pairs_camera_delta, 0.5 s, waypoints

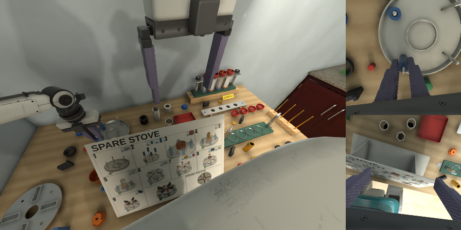R 26 -61 280, 0 66 75, 91 -30 27, 128. L -360 115 556, 0 66 75, 95 -22 20, 18. Base. Head -24 49. Camera 1367, 0 -66 -75

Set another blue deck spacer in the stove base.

R: position x=+0 y=+0 z=+0 | L: position x=+0 y=+1 z=+1 rotation rx=+0.1 ry=+0.1 rz=+0.0 grip=+11 | base forward=+0 left=+0 turn_left=+0.0
